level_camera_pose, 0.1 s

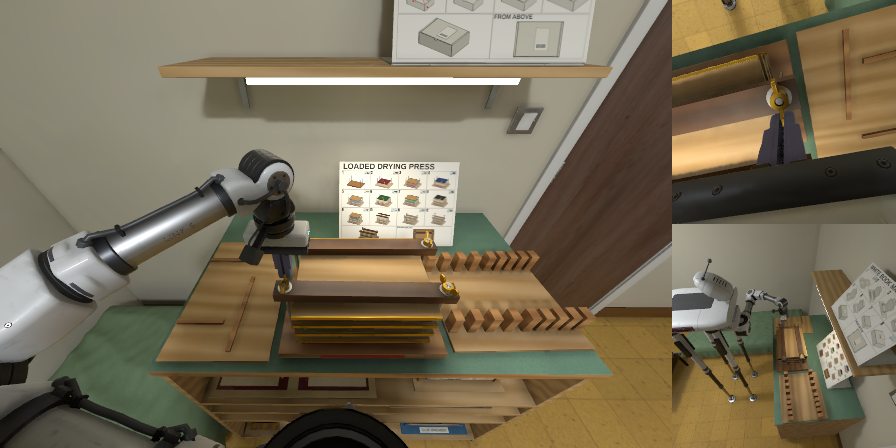R -108 390 325, -1 100 0, -100 -1 2, 3. Base. Head 0 39. Camera 613, 0 63 78, 100 0 0
R473598331499600500400499502003 B500500500 E500500

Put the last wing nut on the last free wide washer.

R474598331499600500402499519000
